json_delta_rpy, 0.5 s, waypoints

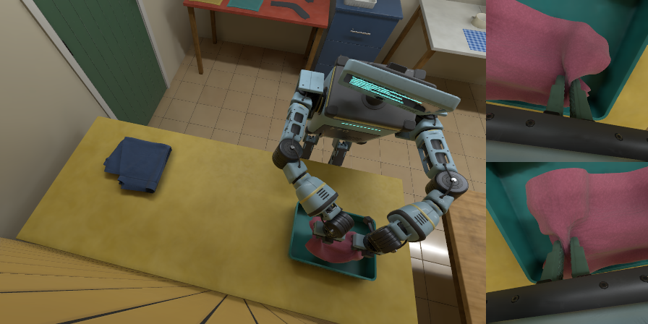R 610 -68 123, 1 1 -100, 3 100 1, 12. L 622 80 121, 0 -1 -100, 3 100 -1, 9. Base. Camera 869 -375 1126, -46 -8 -88, -23 97 3

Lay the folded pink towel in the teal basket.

{"right": {"position": {"x": -6.9, "y": -2.2, "z": -39.4}, "rotation": {"roll": -0.1, "pitch": 0.1, "yaw": -1.0}, "grip": 0.06}, "left": {"position": {"x": -6.6, "y": 1.2, "z": -39.7}, "rotation": {"roll": 0.0, "pitch": 0.0, "yaw": -0.5}, "grip": 0.05}, "base": {"forward": -0.1, "left": -0.2, "turn_left": 0.0}}
